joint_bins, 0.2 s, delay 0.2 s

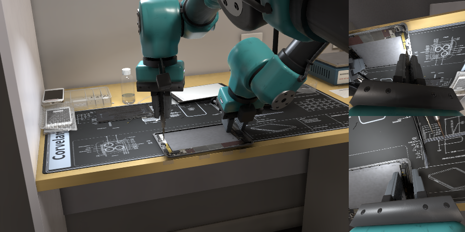R joints -7 64 88 -89 29 100, 809 -116 22, 46 -14 -88, -29 -96 0, 24. L joints -15 74 44 -21 68 166, 829 65 89, 0 0 -100, 61 80 0, 10. Camera 123 465 393, 80 -48 -37, -53 -85 -4

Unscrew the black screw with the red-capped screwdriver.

128 128 128 129 128 127 106 128 128 128 128 128 128 0
